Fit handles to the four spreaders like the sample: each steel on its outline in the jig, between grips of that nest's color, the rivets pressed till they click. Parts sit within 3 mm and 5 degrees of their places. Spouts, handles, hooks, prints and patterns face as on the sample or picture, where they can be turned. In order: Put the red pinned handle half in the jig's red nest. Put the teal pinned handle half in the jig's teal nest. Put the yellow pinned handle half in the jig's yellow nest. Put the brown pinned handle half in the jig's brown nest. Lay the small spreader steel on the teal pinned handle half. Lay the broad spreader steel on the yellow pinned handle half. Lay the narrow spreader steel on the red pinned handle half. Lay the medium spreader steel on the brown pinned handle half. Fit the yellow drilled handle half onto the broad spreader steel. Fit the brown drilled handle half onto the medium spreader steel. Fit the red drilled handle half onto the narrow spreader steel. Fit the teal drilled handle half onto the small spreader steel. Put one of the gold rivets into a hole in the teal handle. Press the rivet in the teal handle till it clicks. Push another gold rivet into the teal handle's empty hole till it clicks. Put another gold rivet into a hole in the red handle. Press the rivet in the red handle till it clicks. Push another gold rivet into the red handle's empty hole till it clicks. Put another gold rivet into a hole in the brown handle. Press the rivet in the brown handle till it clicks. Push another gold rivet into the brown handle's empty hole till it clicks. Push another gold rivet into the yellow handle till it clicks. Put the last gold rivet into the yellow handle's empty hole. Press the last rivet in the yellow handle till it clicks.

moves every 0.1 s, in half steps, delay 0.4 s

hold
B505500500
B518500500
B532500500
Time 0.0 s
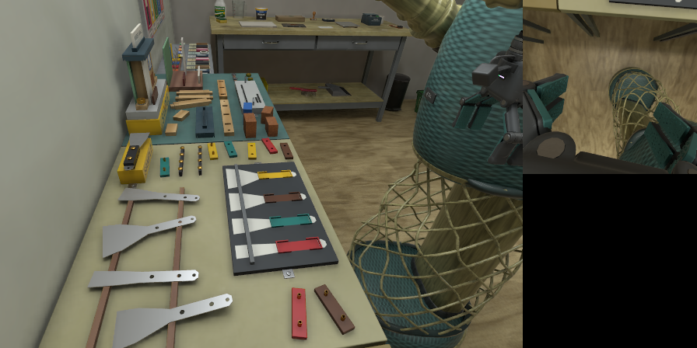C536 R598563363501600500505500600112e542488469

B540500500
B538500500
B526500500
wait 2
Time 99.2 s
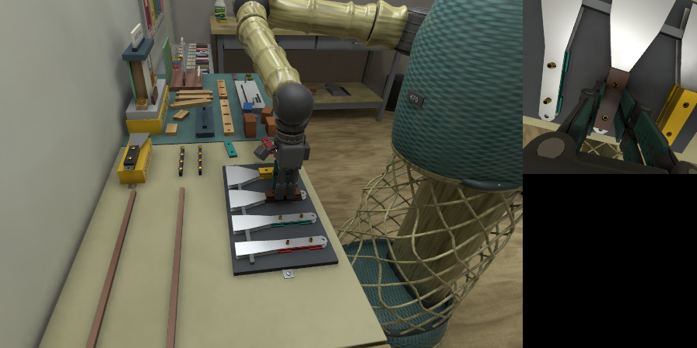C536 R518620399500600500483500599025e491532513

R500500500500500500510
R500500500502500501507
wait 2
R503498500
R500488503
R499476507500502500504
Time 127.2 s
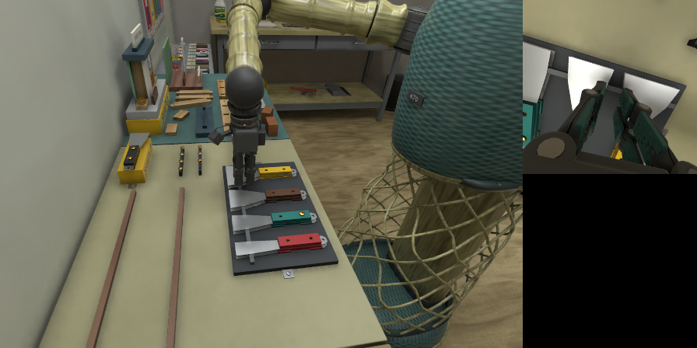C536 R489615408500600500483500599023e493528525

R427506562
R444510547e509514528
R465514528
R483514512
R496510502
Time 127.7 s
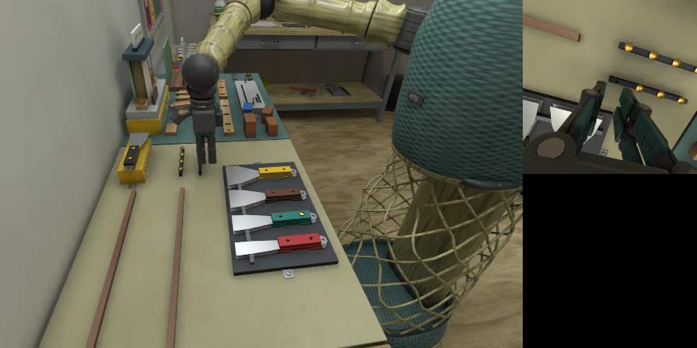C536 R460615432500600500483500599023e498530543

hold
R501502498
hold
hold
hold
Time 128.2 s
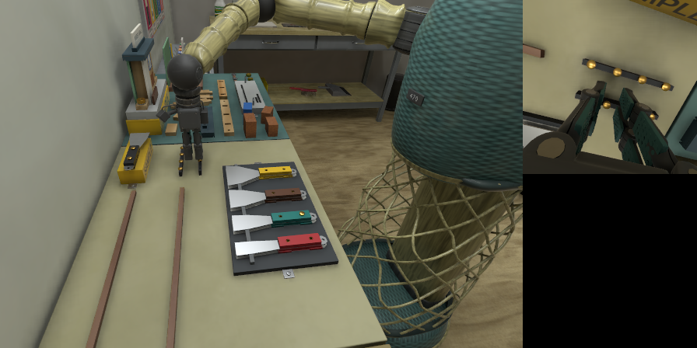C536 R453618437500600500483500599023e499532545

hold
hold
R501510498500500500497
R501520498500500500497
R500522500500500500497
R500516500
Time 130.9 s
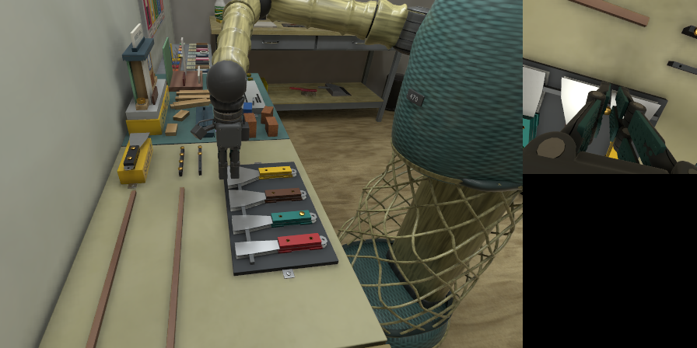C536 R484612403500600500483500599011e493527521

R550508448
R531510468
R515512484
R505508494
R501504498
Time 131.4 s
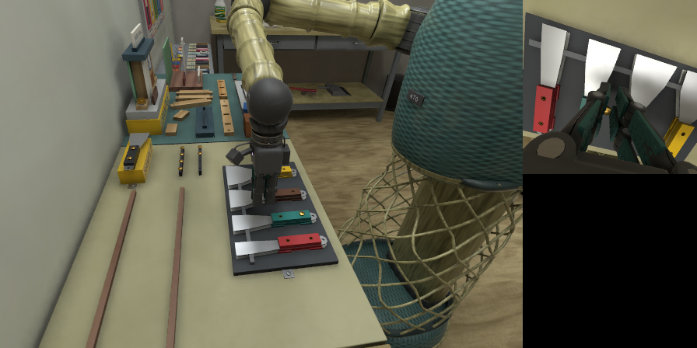C536 R505613381500600500483500599011e491527497

hold
R500500500
hold
hold
R503500500
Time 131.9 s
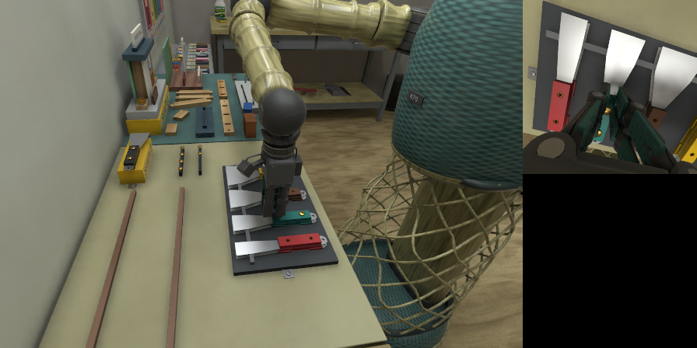C536 R510615376500600500483500599011e491528492

R506502499
R506504499
R504504501
R503506500
R502508501
R500510500
R500510500
R500512500
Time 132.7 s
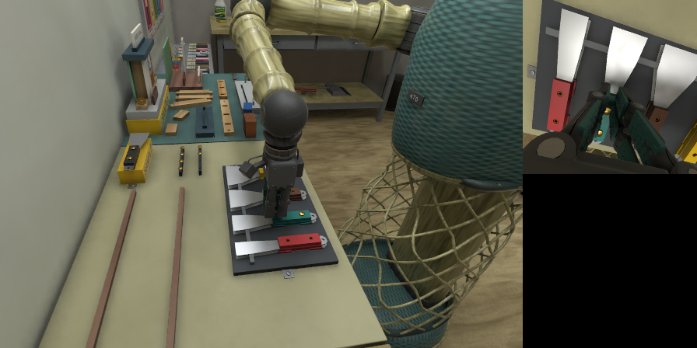C536 R511616376500600500483500599011e491529492

R500512500
R500508500
R500498500
hold
hold
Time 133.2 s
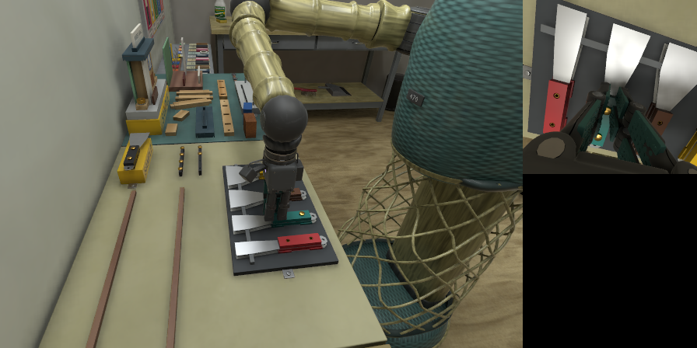C536 R511619376500600500483500599011e491530491

hold
hold
hold
R501498498500500500510
R501498498500500500506
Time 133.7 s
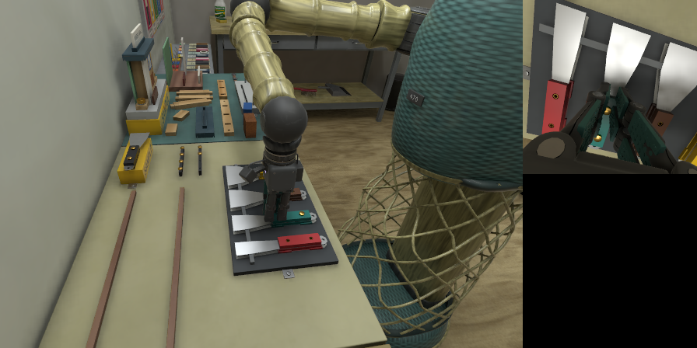C536 R511619376500600500483500599011e491530491

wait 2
R499496502
R497486503
R482480513500500500505
R455484530
R429490550
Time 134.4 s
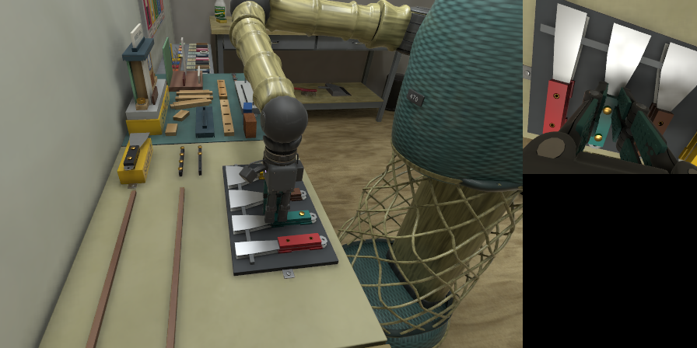C536 R511618376500600500483500599018e491530491

R409496565
R401498572
R398500572e505506571
R397500571e506510566
R398500572e506508559
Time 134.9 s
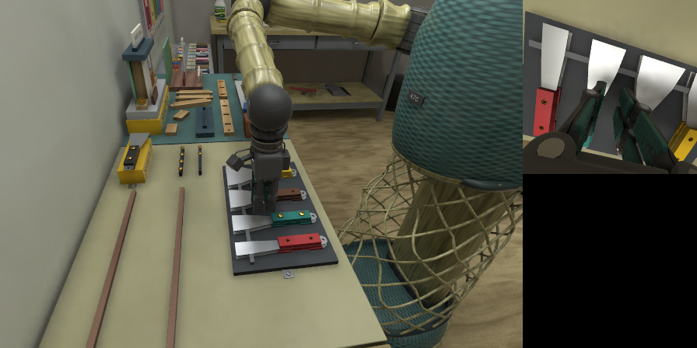C536 R502615382500600500483500599023e491527499

R398498572e507504552
R398498572e508504548
R401500569e507510542
R406500566
R419504556
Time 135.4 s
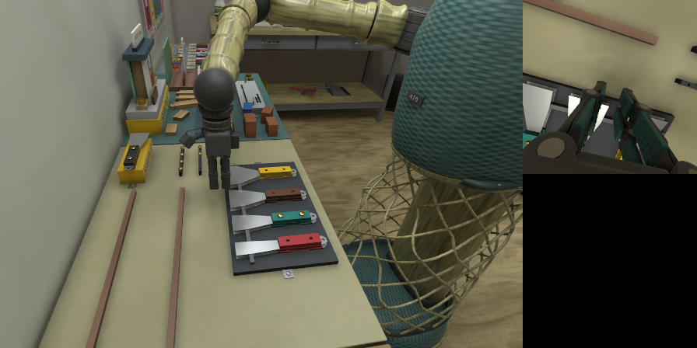C536 R473615402501600500483501599023e492529518

R435506545
R458512530
R477514515
R491514505
R497508500
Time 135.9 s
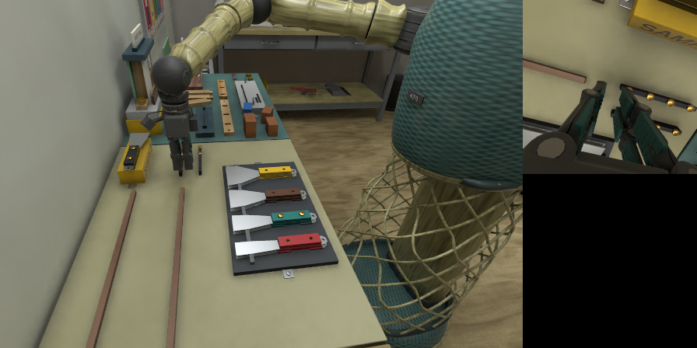C536 R447615421501600499483501599023e494531529

hold
R501500498
hold
hold
hold
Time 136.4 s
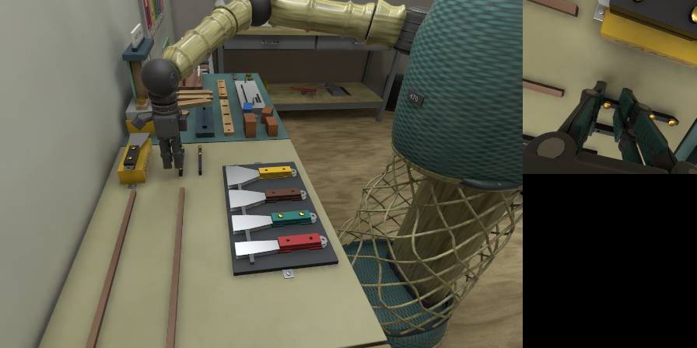C536 R441618425500600500483500599023e494533530

R503510500
R503520500
R500522500
R498516499
R500508500
R500504500500500500484
hold
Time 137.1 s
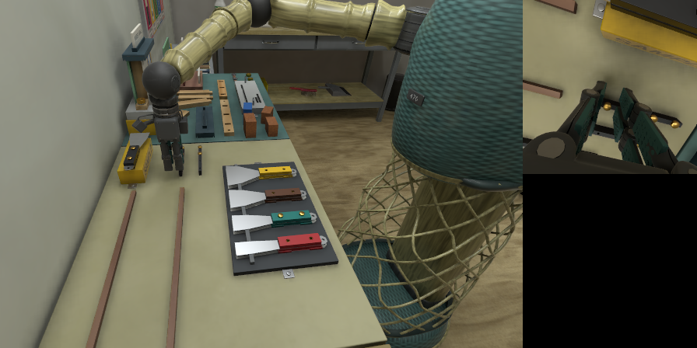C536 R441621425500600500483500599023e494534530

hold
R501502498
R501500498
R501486498
R504468498
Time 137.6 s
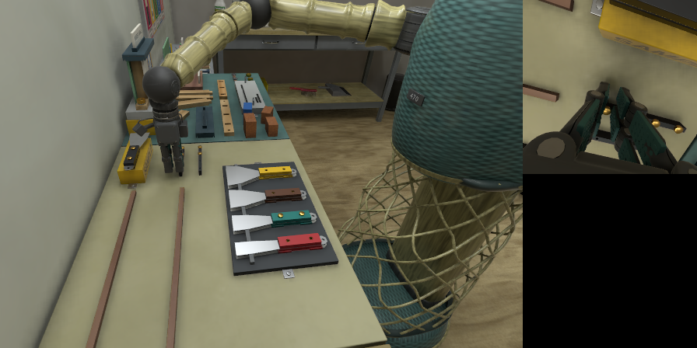C536 R441623425500600500483500599012e494535529

R518452487
R538452469
R565468447
R585484432e494490469
R596494426e491498460
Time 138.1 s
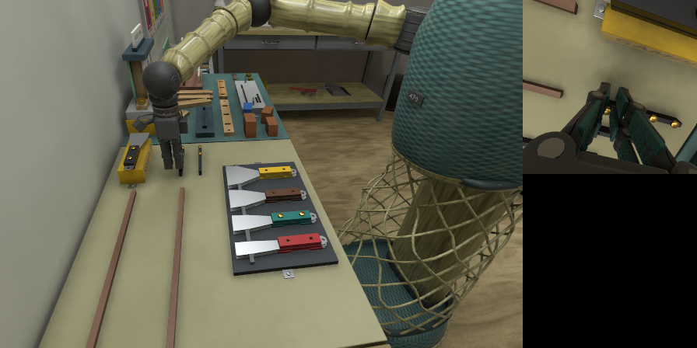C536 R442617424500600500483500599011e494532530

R597500424
R598500423
R598500423
R598500422500500500500
R598500422
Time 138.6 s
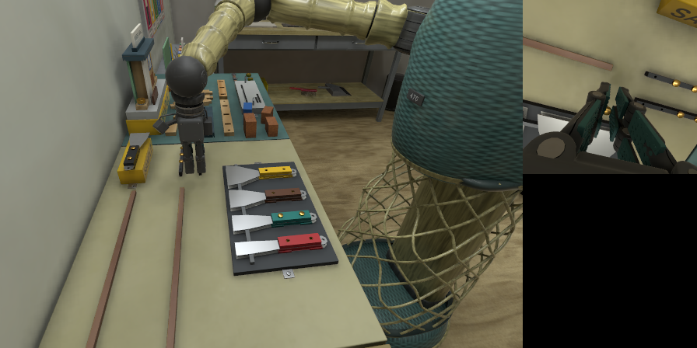C536 R462612409500600500483500599011e493529524

R598500422e496502425
R597500424e498506426
R597500424
R597500424
R593502429
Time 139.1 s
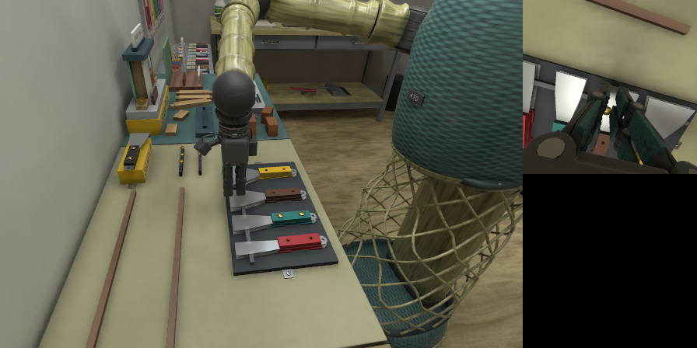C536 R489612388499600500483500599011e491526507

R583502436
R568504447
R554506459
R534508474
R517510485
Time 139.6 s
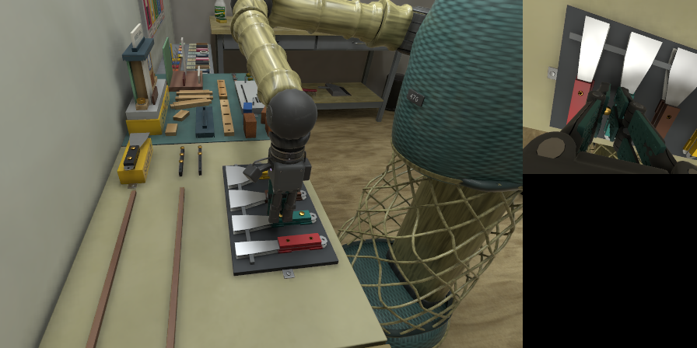C536 R515613367499600500483499599011e492526484

R507508495
R502506501
hold
R500500500
hold
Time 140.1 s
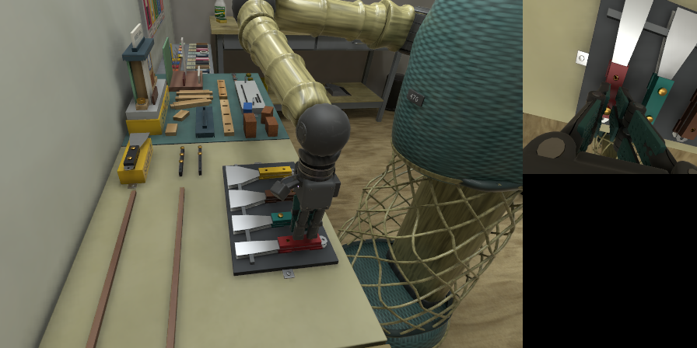C536 R526615359500600500483500599011e494527472

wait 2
R504502501
R507502501
R506504499
R503504500e499508502
R503506500e497514503
R502508501e499508502
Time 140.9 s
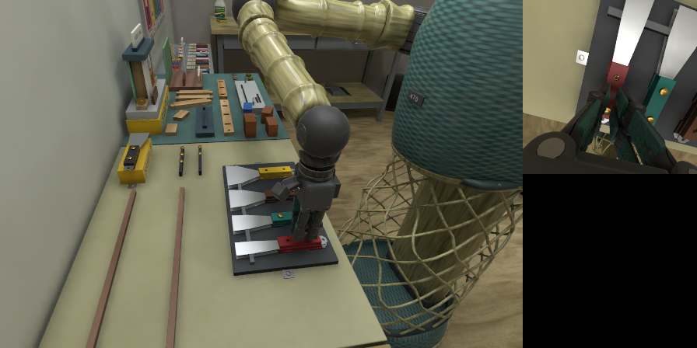C536 R526615359500600500483500599011e494527472

R500510500
R500512500
R500512500
R500510500
R500500500
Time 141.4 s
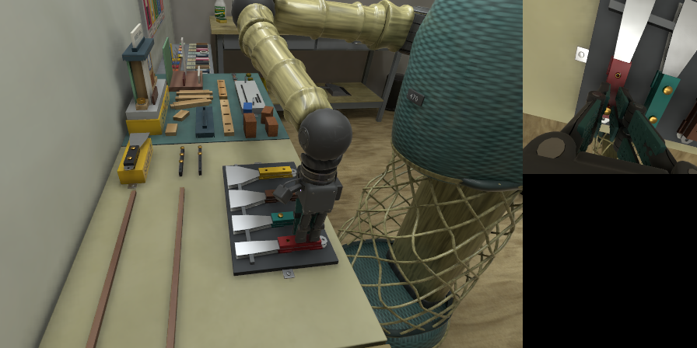C536 R527617360500600500483500599011e493529471

hold
hold
hold
hold
hold
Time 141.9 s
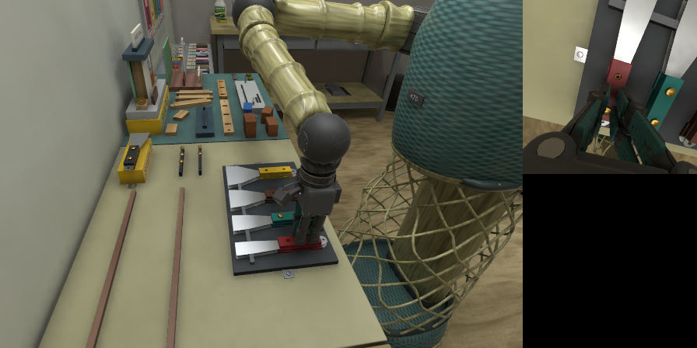C536 R527618359500600500483500599011e493530471

R500500500500500500510
R500500500500500500506
hold
hold
hold
R501492498
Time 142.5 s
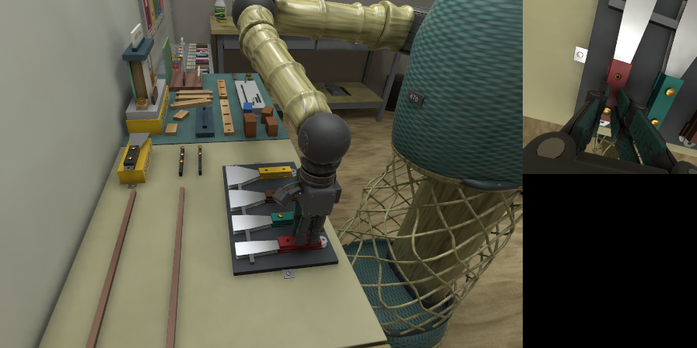C536 R527618359500600500483500599021e493530471

R501488498
hold
hold
R500498500500500500482
hold
hold
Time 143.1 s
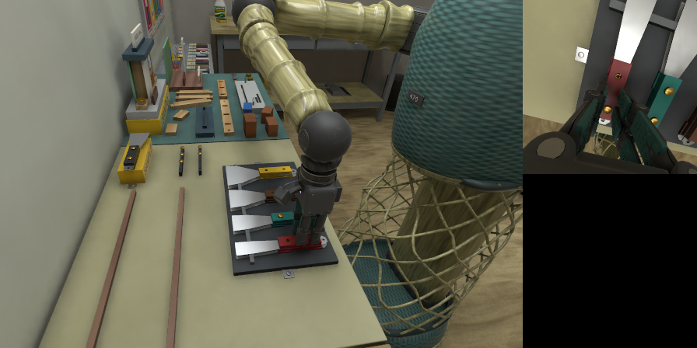C536 R527617359500600500483500599018e494529471

hold
hold
hold
hold
hold
R500502500
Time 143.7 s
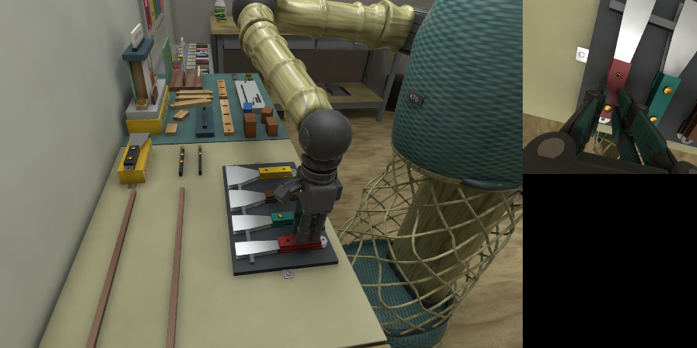C536 R527617359500600500483500599014e494529471

R500510500
R500516500
R500522500
R500532500
R500538500
R500544500
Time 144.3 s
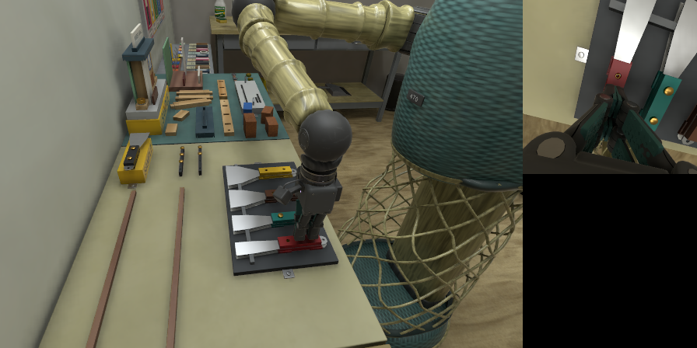C536 R527618359500600500483500599000e494529471

R500546500
hold
hold
R500528500
R500512500500500503517
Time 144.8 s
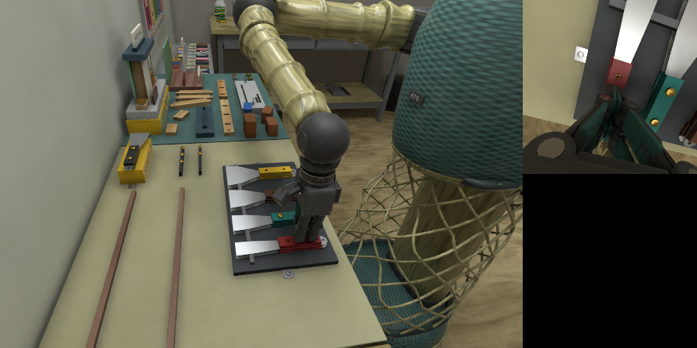C536 R527618359501600500483500599000e493530471

R497498503
R490484510
R468484531
R443486552
R421494570e488498585
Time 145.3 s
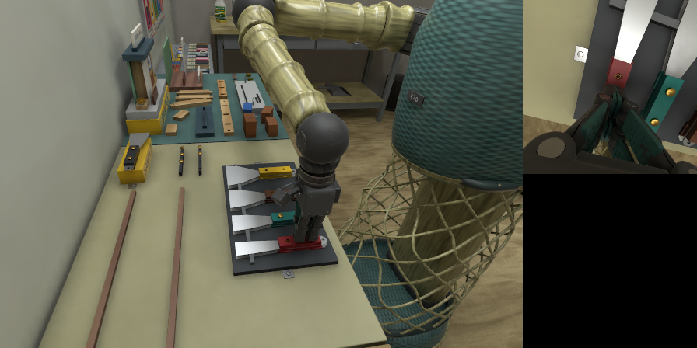C536 R527618359501600500483500599015e493529472

R408498580e489506596
R405500583
R405500583
R405500583
R404500582
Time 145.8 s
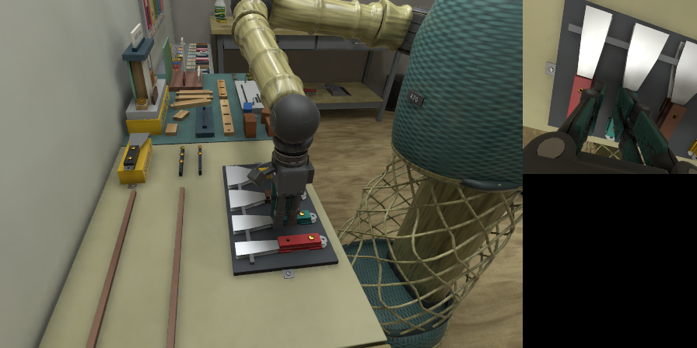C536 R510615374500600500483500599023e491528490

R402500583
R402500583e508506576
R404498582e509510569
R405500583
R405500583
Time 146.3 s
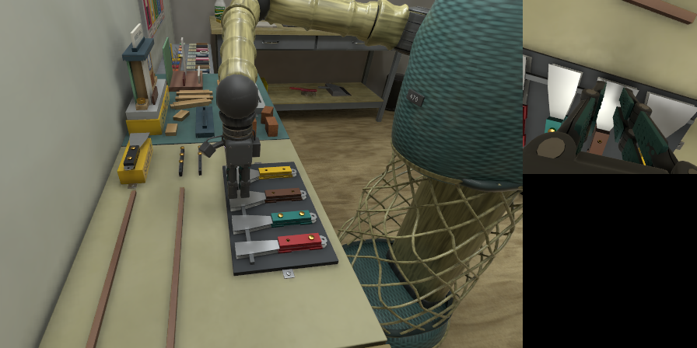C536 R486615395501600500483500599023e491527510

R406500581
R410500577
R418502570
R431504557
R446508544e505516519
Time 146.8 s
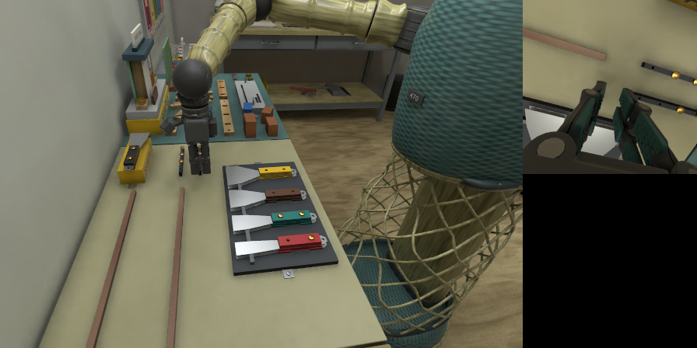C536 R459615418501600500483500599023e494529528

R469514526e502514510
R487516513e500508503
R495510503e500502500
Re500500500
R501502498
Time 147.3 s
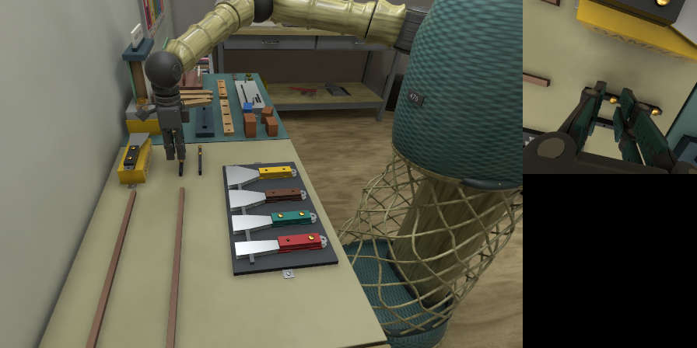C536 R440617434501600500483500599023e496532537

hold
hold
hold
hold
hold
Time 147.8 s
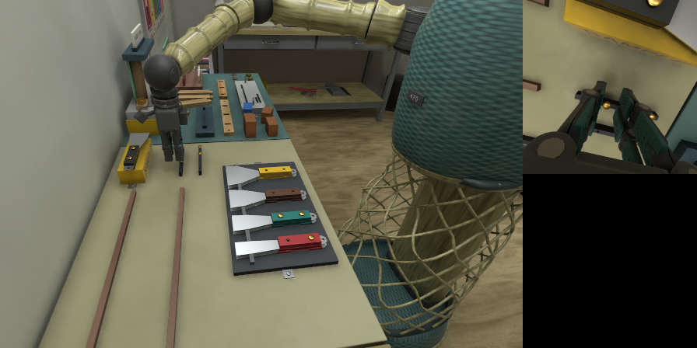C536 R439619435500600500483500599023e496532537

R501510498500500500497
R501520498
R501522498
R500516500
hold
R500504500500500500490
R500504500500500500487
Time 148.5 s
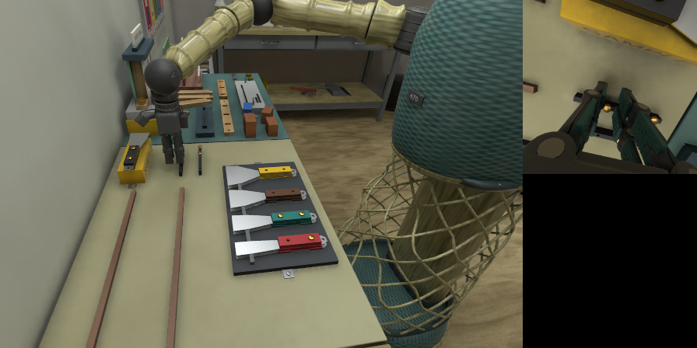C536 R439622435500600500483500599020e496534537

hold
hold
R501500498
R501486498
R503468497
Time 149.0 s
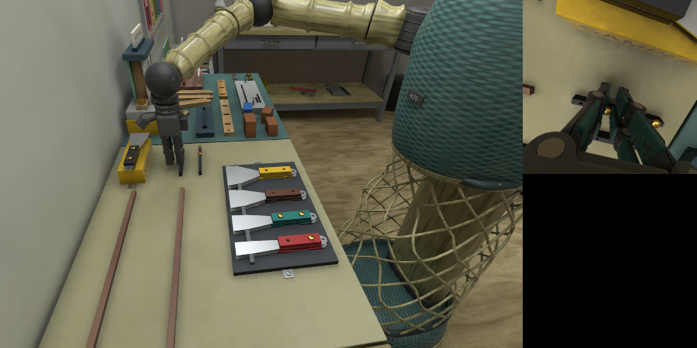C536 R439623435500600500483500599011e496534537

R517452483
R534452464
R556466440
R574484421e490492461
R584496411e488498452
R586500410500500500500e486496440
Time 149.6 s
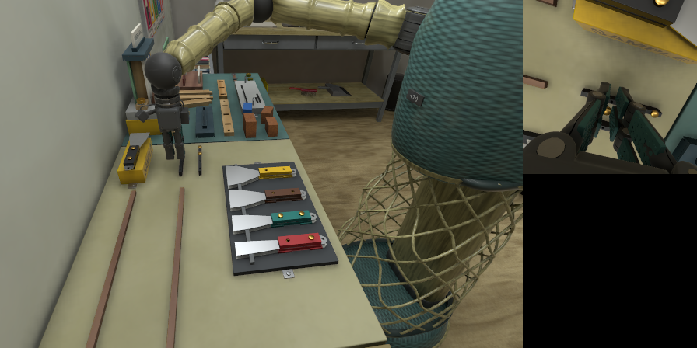C536 R441616432500600500483500599011e496531537

R586500410e488496439
R586500410
R586500410
R586500410
R586500410
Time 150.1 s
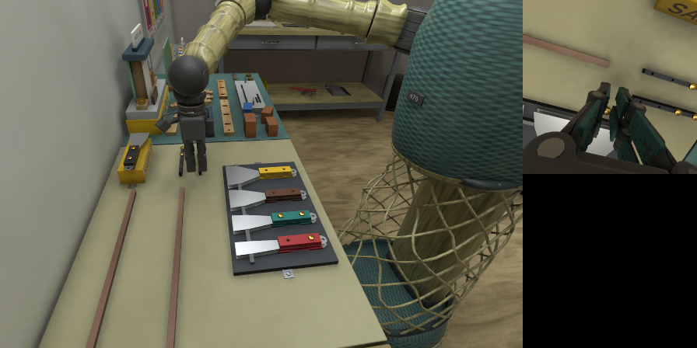C536 R465612408499600500483500599011e493527522

R584500408e496502415
R584500408e499506412
R584500411e502504414
R579500417e506500413
R573502425e508502419
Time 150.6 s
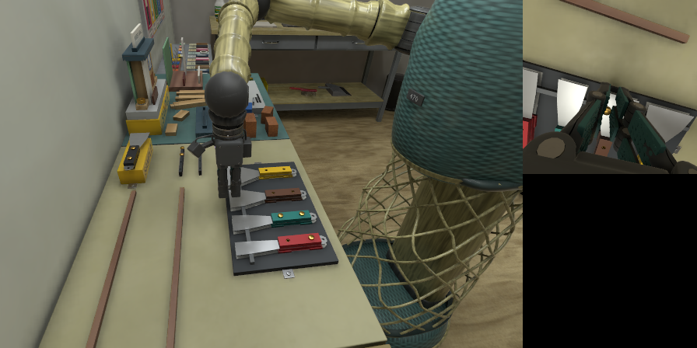C536 R486612386500600500483500599011e491526505

R559504437e508508432
R546508450
R529510470
R517510485
R507506495
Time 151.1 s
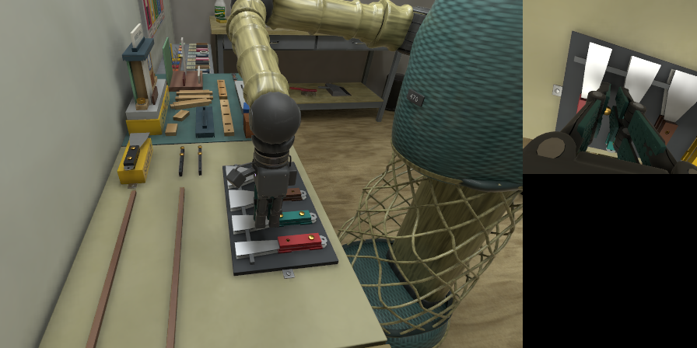C536 R507613363500600500483500599011e492526481

R501504498
hold
hold
hold
R502500501
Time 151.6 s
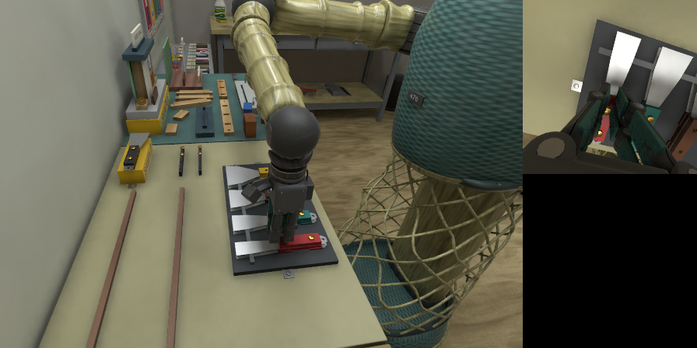C536 R513615357500600500483500599011e493528473

R504502501
R506504502
R505506504
R502506501
R500508500
R500510500
R500512500
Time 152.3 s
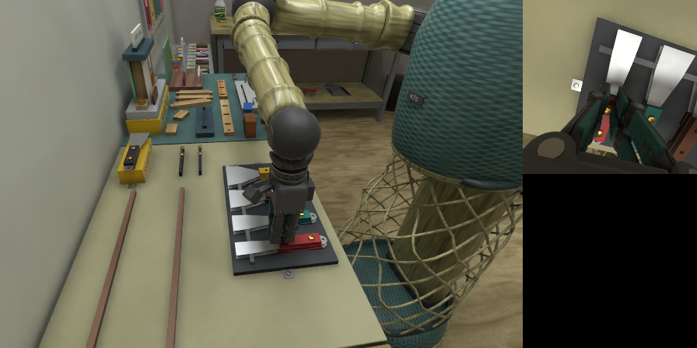C536 R514616357500600500483500599011e493529473

R500512500
R500512500
R500500500
hold
hold
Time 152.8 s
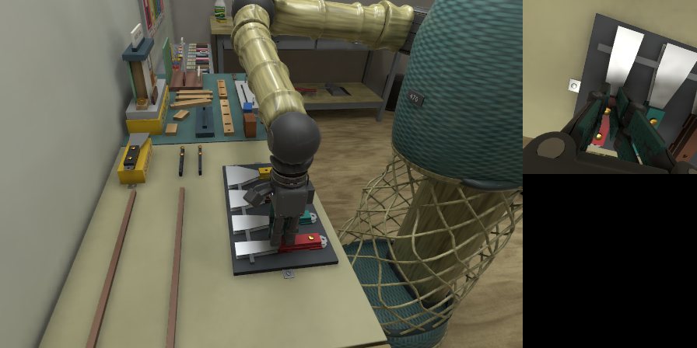C536 R514618357500600500483500599011e493530473

hold
hold
hold
R500498500500500500510
R500498500500500500506
hold
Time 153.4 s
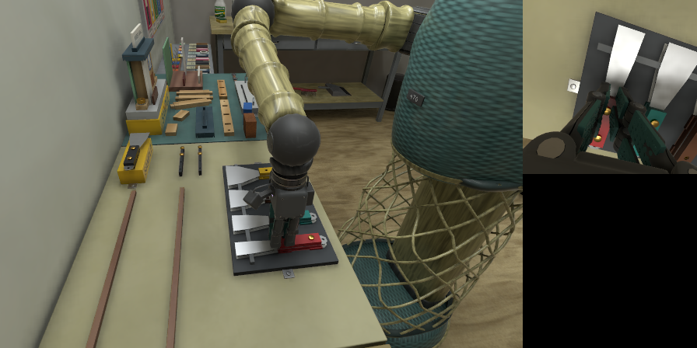C536 R514619357500600500483500599011e493530473

hold
hold
R500492503
R495482509500500500505
R476480532
R454484563
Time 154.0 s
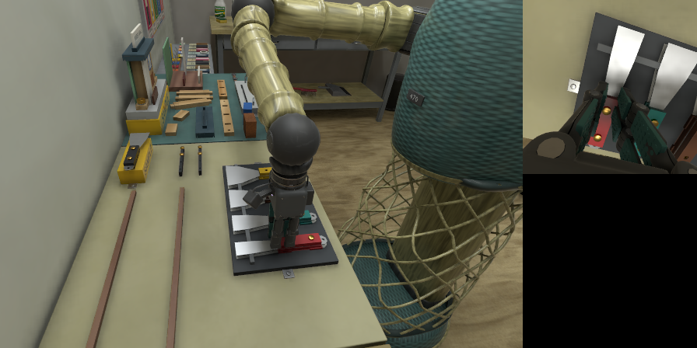C536 R514618357500600500483500599018e493530473

R437492591
R429498604
R425500609e495502614
R422498609e501502611
R424498611e506500607
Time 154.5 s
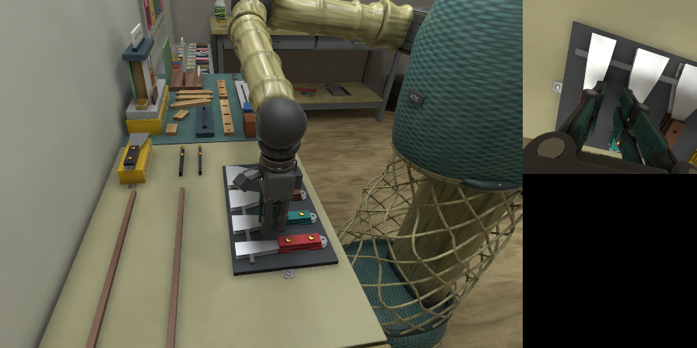C536 R507615367500600500483500599023e492527481

R424498611e511496604
R424500611e515500599
R422500609e519500595
R423500608e521502592
R425498609e523504586
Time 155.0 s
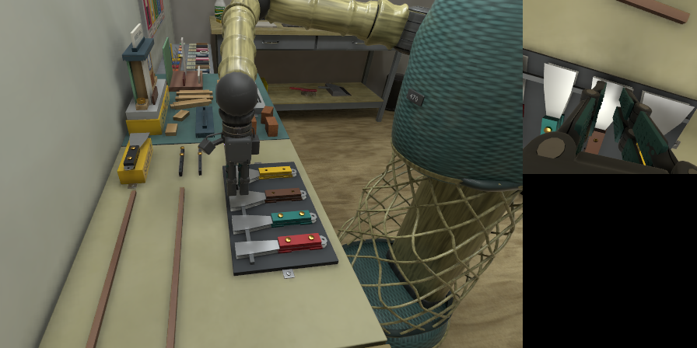C536 R484615400500600499483501599023e492527517

R428498606e524506578
R430500600
R439504585
R453510568
R469514542
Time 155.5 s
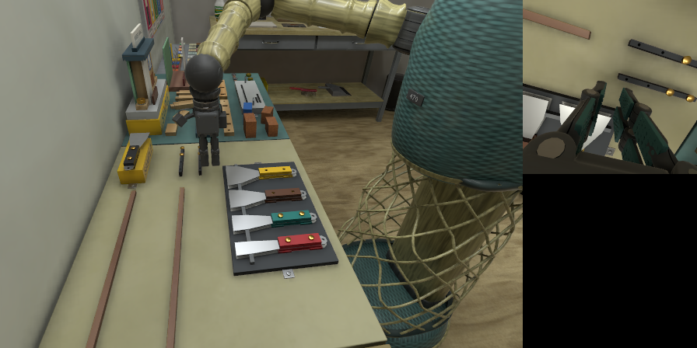C536 R463615430500600499483501599023e498528542

R484516520
R495512506
hold
R501500498
hold
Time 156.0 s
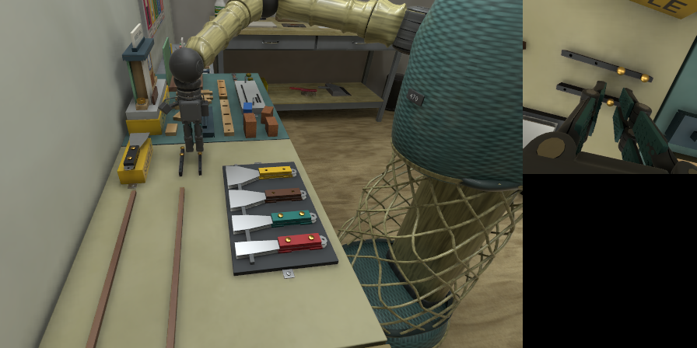C536 R452617446500600499483501599023e502529552

hold
R501500498
hold
hold
R501500498
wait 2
R503510500
